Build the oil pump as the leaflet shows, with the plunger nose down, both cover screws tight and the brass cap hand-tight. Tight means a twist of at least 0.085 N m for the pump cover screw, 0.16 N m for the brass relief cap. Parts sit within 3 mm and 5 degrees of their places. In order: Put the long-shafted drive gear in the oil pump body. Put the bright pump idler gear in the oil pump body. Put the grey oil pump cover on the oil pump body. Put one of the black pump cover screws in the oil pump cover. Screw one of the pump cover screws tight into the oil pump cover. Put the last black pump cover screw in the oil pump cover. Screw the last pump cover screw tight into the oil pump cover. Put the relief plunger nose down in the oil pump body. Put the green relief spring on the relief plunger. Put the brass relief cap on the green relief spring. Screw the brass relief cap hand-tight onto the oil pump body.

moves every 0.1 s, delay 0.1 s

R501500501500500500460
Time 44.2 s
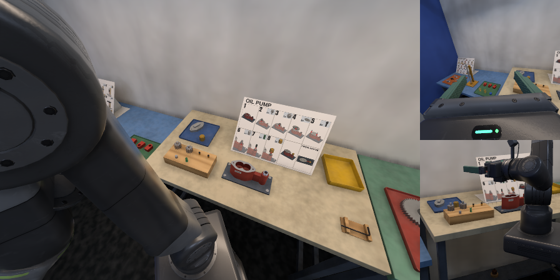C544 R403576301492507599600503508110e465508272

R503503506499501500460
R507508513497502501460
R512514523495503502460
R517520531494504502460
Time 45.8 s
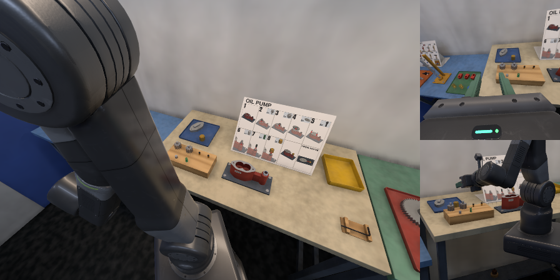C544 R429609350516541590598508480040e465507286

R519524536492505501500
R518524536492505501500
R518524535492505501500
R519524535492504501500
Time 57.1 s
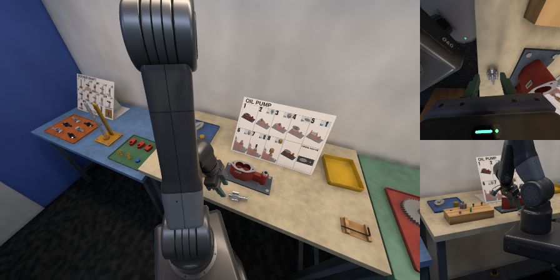C544 R512654334541590490524500597045e479513321

hold
R500500500
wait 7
R499500500
hold
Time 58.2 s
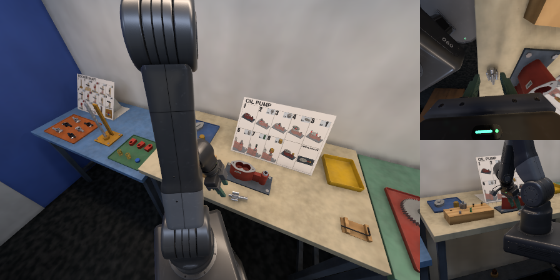C544 R512654334541591490523500597045e479513321

hold
R500500500
hold
R501501500
R504505500
R507508499
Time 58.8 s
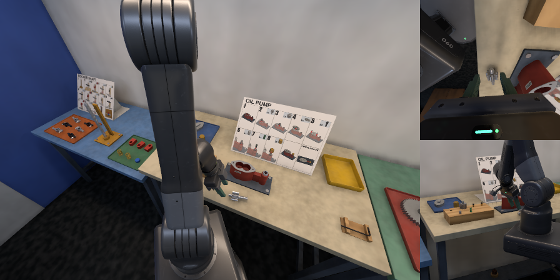C544 R512654335541591490524500597045e479513321

R505506499
hold
R500500499500499500500
hold
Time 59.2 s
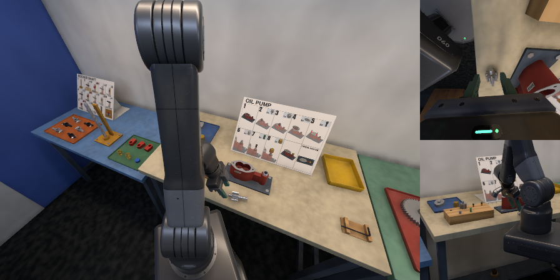C544 R514657334541591490524500597045e482515325

hold
hold
R500499500
Re498500491
Re496502483
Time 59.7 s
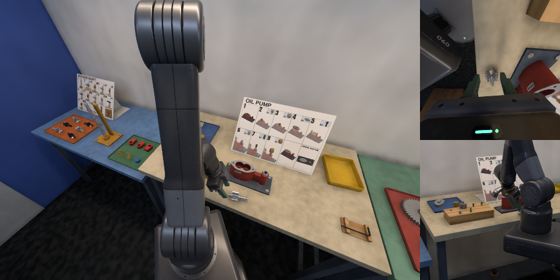C544 R514656335541591490523500597045e482514324

Re496504476
Re496505472
Re497507468
Re499509466
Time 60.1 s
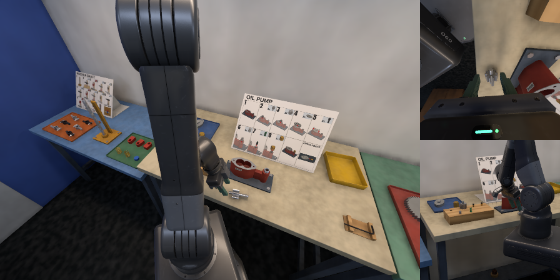C544 R514650335541591490523500597045e480510313

Re500511467
Re501512470
Re501511474
Re501510480
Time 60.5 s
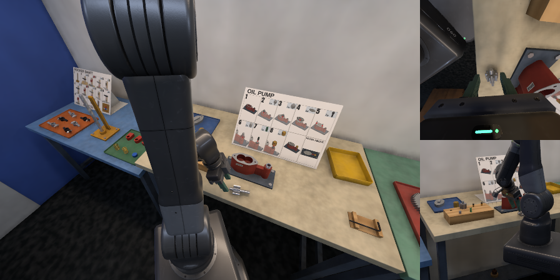C544 R514642335541591490523500597045e480507300

Re501507487
hold
hold
hold
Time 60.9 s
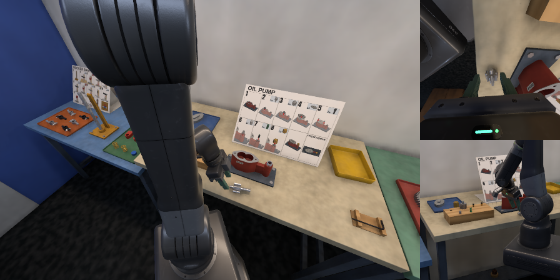C544 R514639335541591490523500597045e481507296

hold
R504506500
R509512500
R510515500500501500500
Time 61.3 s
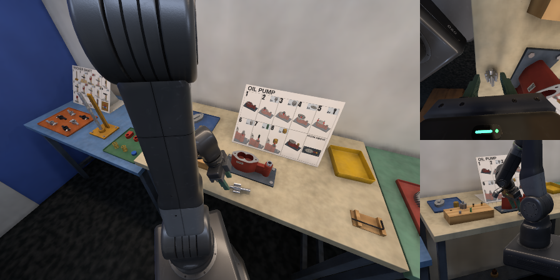C544 R516642335541591490523500597045e481508301

R507514499
R504512500
R502511500
R500510500
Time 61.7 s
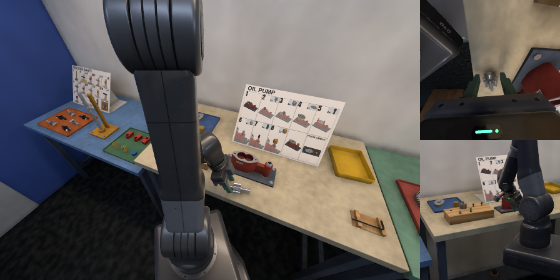C544 R518647335541591490524500597045e482509308

R499508499
R499505499
hold
R500500500
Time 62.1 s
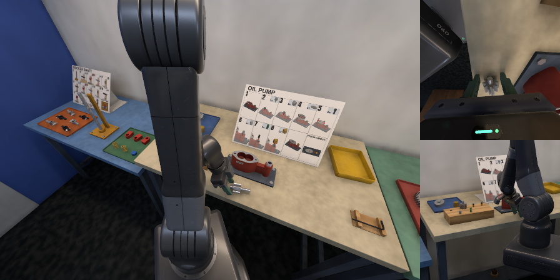C544 R518650334541591490524500597045e483511314

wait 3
R500499500500500500460
R500499500500500500460
R500500500500500500460
R499500500500500500465
